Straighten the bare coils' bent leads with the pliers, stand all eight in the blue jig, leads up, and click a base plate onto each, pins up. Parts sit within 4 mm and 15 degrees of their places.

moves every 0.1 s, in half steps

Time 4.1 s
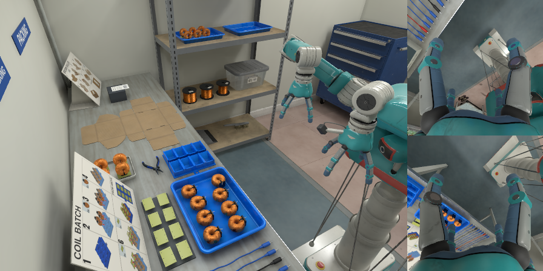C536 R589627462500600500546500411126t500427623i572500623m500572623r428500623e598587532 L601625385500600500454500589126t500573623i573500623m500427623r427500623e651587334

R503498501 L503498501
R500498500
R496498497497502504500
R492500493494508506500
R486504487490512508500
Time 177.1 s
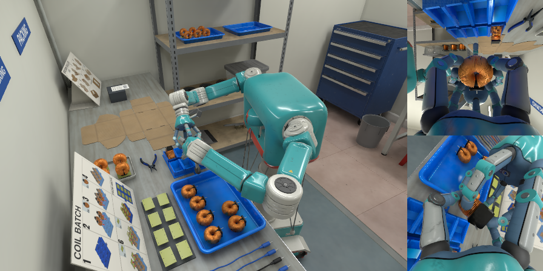C536 R483660455522561424404501473056t500464623i596500609m500534623r406500610e489658558 L483659453477550583442561447056t500536622i535500623m500467623r466500623e553636365

Rt500525491i495500504r505500504 Li473496490r525496491
Ri495500504m500467485r505500504 Li473496490r525495491
Ri495500504r505500504 Li473496490r525495491
Rt500525491i495500504r506500504 L503496501i473496490r525495491
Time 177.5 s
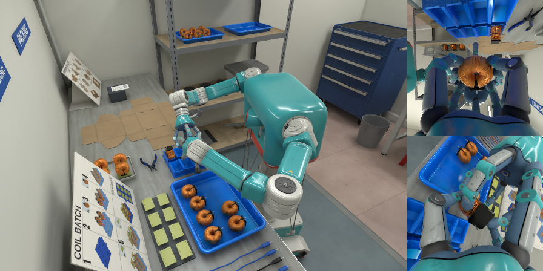C536 R483660455522561424404501473055t500465623i593500611m500534623r411500614e489658558 L483659453477550583442561447056t500536622i535500623m500467623r466500623e553636365

L503496501500500500500i473495490r525495491
Ri506500494r493500494 Li473495490r525495491
Ri506500495 Li473495490r525495491
Ri505500495r490500492 Li473495490r525495491
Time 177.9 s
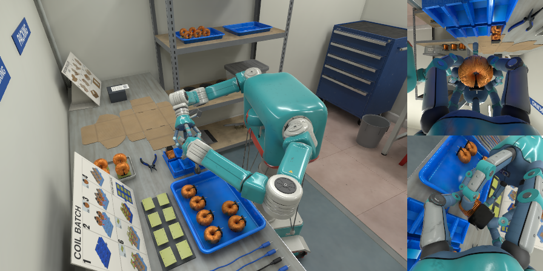C536 R483660455522561424404501473055t500465623i596500609m500534623r409500613e489658558 L483659453477550583442561447056t500536622i535500623m500467623r466500623e553636365

Rr492500493 Li473495490r525495491
Ri502500498 Li473495490r525495491
Ri504500496 Li473495490r525495491
Ri504500496 Li473495490r525495491
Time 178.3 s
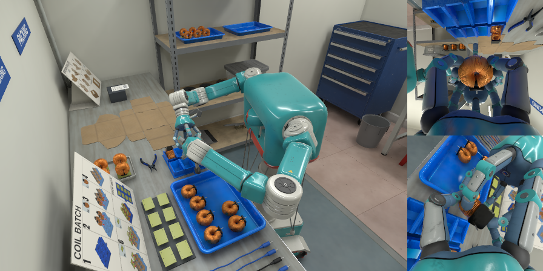C536 R483660455522561424404501473055t500465623i598500607m500534623r402500607e489658558 L483659453477550583442561447056t500536622i535500623m500467623r466500623e553636365

Li473495490r525495491
Li473495490r525495491
Li473495490r525495491
Li473495490r525495491
Li473495490r525495491
Lt500482494i473495490r525495491
Lt500490498i486497497m500513497r513497497
Lt500499500i499500500m500501500r501500500
Lt500501500i501500500m500499500r499500500
L503498501t500502500i502500500m500497500r498500500
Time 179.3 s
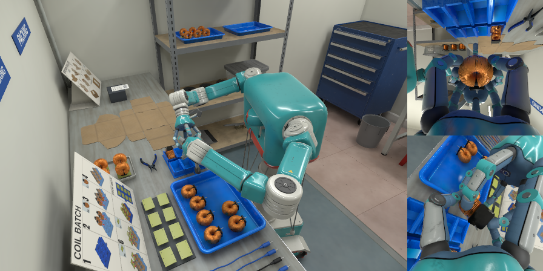C536 R483660455522561424404501473055t500465623i599500606m500534623r402500607e489658558 L483659453477550583442561447059t500538623i537500623m500466623r464500623e553636365

Lt500503500i503500500m500496500r497500500
Li503500500
Lr498500500
Li502500500m500497500r497500500
Lt500499500m500496500r497500500
hold
L504490491t500500501i501500500
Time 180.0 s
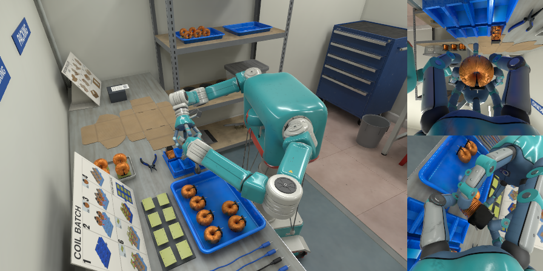C536 R483660455522561424404501473055t500465623i599500606m500534623r402500607e489658558 L483659453477550583442561447067t500541623i540500623m500460623r460500623e553636365

L510478472
R499500507500502500500 L520476450495506503500
R495506519502508499500 L531484437486518508500
R489508522507518496500 L537496438478530510500t500500499
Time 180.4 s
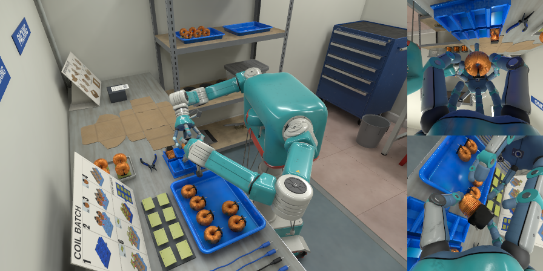C536 R482661456521562424403502475055t500465623i599500606m500534623r402500607e489658560 L487656444480553582437557447069t500541624i541500623m500459623r459500623e559634362

R489504513513532495500e497496511 L540510448471538514500
R486500503517542493500 L541520454468542516500
R485498502517546493500 L540524457468542516500
R483498502517546493500 L540524457468542516500
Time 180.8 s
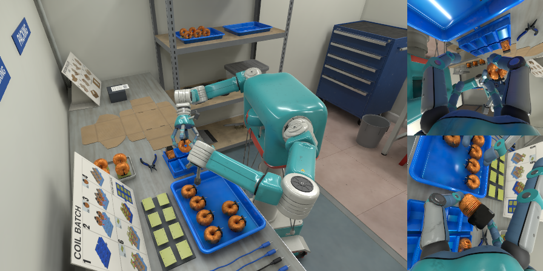C536 R478663458503569428400508503055t500465623i599500606m500534623r402500607e488656561 L495660433496570572418539458068t500541623i541500623m500459623r459500623e562632361

R485500502518546492500 L540524457468542516500
R487500501518546492500 L540524457468542516500
R487500501517546493500 L541524459468542516500
R485500502517546493500 L541524459468542516500
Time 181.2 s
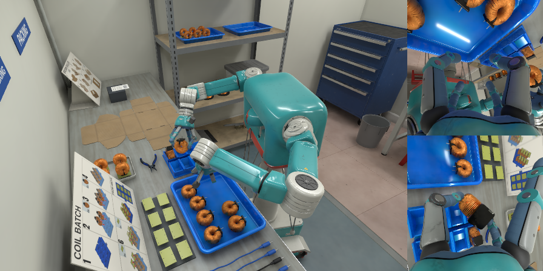C536 R474664458484579440408510538055t500465623i599500606m500534623r402500607e488649557 L504667423506585552404520479068t500541623i541500623m500459623r459500623e564630361

R485498502518546492500 L541524459468542516500
R485498502518546492500 L541526459468542516500
R485500502519548494500 L541524459468540516500
R487502501518546495500 L542524461469540515500
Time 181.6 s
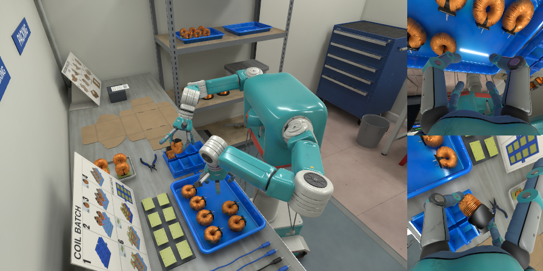C536 R470666459471587460427508568055t500465623i599500606m500534623r402500607e489642549 L512673414508596528400506506068t500541623i541500623m500459623r459500623e569627360

R488506500517542493500e516484455 L542524461469540515500
R491514500515538494500 L537522464473536513500
R496520500511532496500 L530516472476530511500
R500520500508524498500 L522512478482522508500
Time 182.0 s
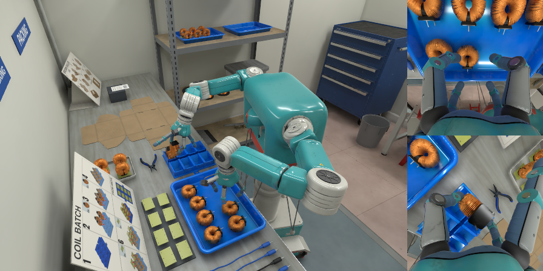C536 R467669459466592479450502587055t500465623i599500606m500534623r402500607e492639540 L520678405503600506405501532069t500541623i541500623m500459623r459500623e577624359

R503516501506516499500 L517506486488516507500
R502508499504508498500 L511502491495508503500
L505500497498502501500
R501496502500500500500
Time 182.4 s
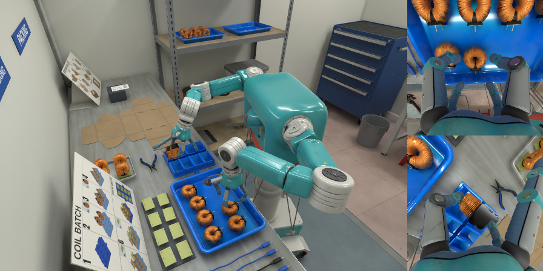C536 R467672459467593484457500590055t500465623i599500606m500534623r402500607e493640537 L522680403500600500408500539069t500541623i541500623m500459623r459500623e579623359

hold
hold
hold
hold
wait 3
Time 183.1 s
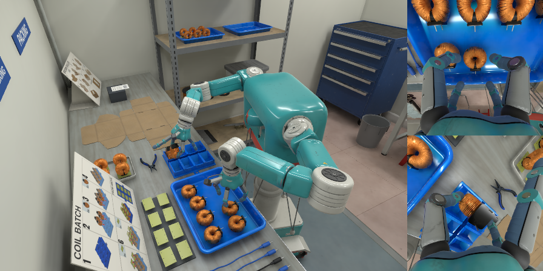C536 R467672459466593484457500590055t500465623i599500606m500534623r402500607e493640537 L522680403500600500408500538069t500541623i541500623m500459623r459500623e579623359

hold
hold
R502512499 L503514501
R504532498502500499500 L505530502
R504550498503500496500 L504544500498498501500
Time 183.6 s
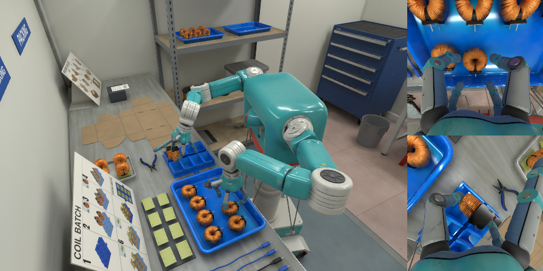C536 R467678459467593485457499590055t500465623i599500606m500534623r402500607e493642537 L522684403500600500408500538069t500541623i541500623m500459623r459500623e579624359

R502554499 L503550501
R502550499 L504548503
R504540498 L503538501
R504526500 L503526501
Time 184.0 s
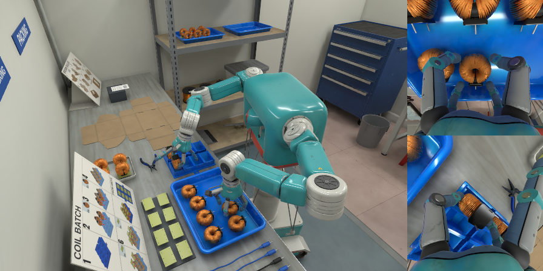C536 R467689459468594485457499590055t500465623i599500606m500534623r402500607e494648537 L522694403500600500407500538069t500541623i541500623m500459623r459500623e578628358

R503514501 L503514501
R501506502 L503506501
hold
hold
R503494501
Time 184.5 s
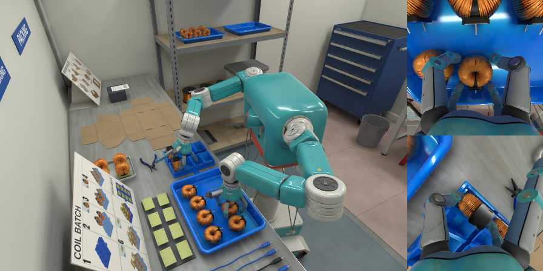C536 R467690459468594485457499590055t500465623i599500606m500534623r402500607e494649538 L522696403500600500407500538068t500541623i541500623m500459623r459500623e578629358

Lt500496500i496500500m500504500r504500500
R503496501 Lt500495500i495500500m500505500r505500500
R503498501 Li495500500r505500500
R503502501 Lt500499500i495500500m500505500r505500500
R502502499 Lt500501500i501500500m500505500r505500500
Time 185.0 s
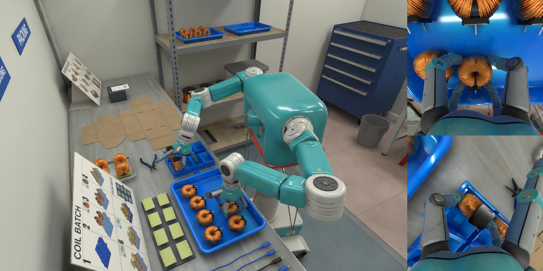C536 R467691459468594485457499590055t500466623i599500606m500534623r402500607e494649538 L522696403500600500407500538060t500538623i537500623m500464623r464500623e578629358

R502502499 Li501500500m500505500r505500500
R504504498 Lt500497500i495500499m500504499r505500499
R502496499 Lt500489498i483500496m500514496r515500495
Lt500482496i474500492m500524492r524500491
